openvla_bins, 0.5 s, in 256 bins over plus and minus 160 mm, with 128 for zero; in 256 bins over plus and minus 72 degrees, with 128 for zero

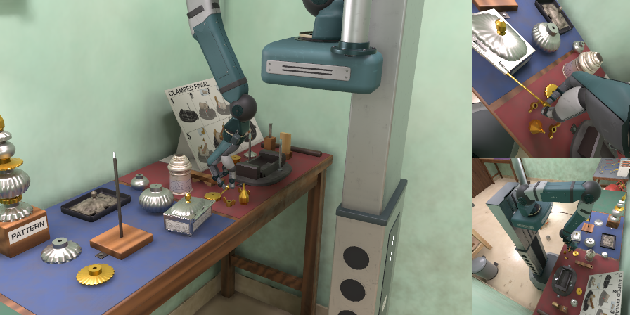R -24 80 1379, 30 93 23, -88 17 45, 0, tips 15 36 124, 16 58 126, 7 44 66. Base. Camera 611, 1 -94 -35

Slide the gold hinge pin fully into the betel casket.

121 134 112 125 128 129 1 128 128 128 128 128 128 128 128 126 128 128 128
